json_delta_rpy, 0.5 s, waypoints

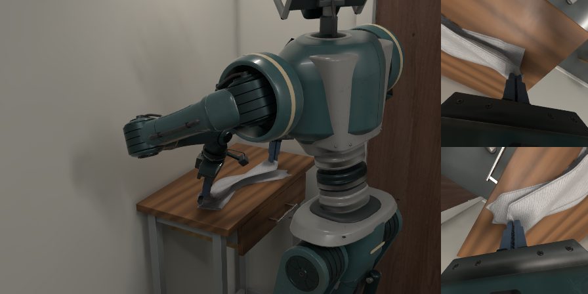R 442 -326 854, 7 10 -99, 50 86 12, 3. L 425 6 858, 29 0 -96, -43 89 -13, 2. Base. Camera -692 1090 1590, 65 -67 -36, -72 -69 -3

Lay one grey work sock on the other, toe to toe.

{"right": {"position": {"x": -25.5, "y": 4.7, "z": -35.1}, "rotation": {"roll": 0.0, "pitch": 0.1, "yaw": 0.5}, "grip": 0.00}, "left": {"position": {"x": -26.6, "y": -2.3, "z": -35.5}, "rotation": {"roll": 0.2, "pitch": 0.2, "yaw": 0.4}, "grip": 0.00}, "base": {"forward": -0.1, "left": -0.1, "turn_left": 0.0}}
